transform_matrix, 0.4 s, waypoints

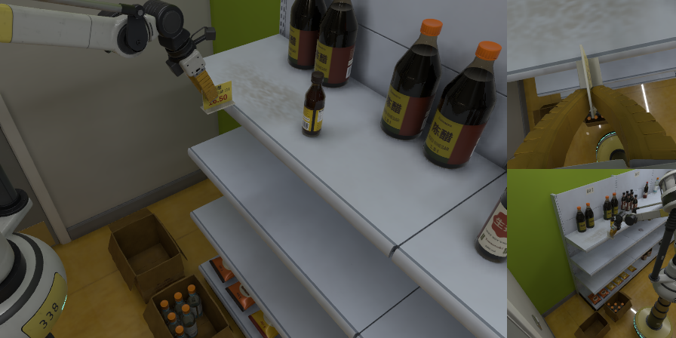R 418 523 1325, 28 28 -92, 70 -71 0, 0. Camera 697 -390 1946, -13 72 -68, 98 18 0
matrix: 0.655 0.701 0.284 0.418 0.642 -0.714 0.280 0.523 0.399 -0.001 -0.917 1.325; gripper: 0.000

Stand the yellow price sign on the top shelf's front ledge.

matrix: 0.650 0.702 0.290 0.505 0.643 -0.712 0.283 0.557 0.406 0.002 -0.914 1.322
